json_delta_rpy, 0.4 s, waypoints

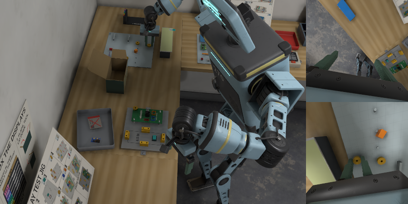R 213 -644 32, 0 0 -100, 90 -43 0, 24. L 512 360 306, 0 0 -100, 17 -98 0, 110. Base. Camera 958 1077 1430, -30 -64 -71, -93 38 5

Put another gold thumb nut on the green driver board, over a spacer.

{"right": {"position": {"x": 24.7, "y": 40.5, "z": 53.1}, "rotation": {"roll": -0.1, "pitch": -0.1, "yaw": 17.0}, "grip": 0.00}, "left": {"position": {"x": -0.1, "y": 0.5, "z": -0.2}, "rotation": {"roll": -0.1, "pitch": -0.1, "yaw": -0.8}}, "base": {"forward": 0.3, "left": -0.3, "turn_left": 0.0}}
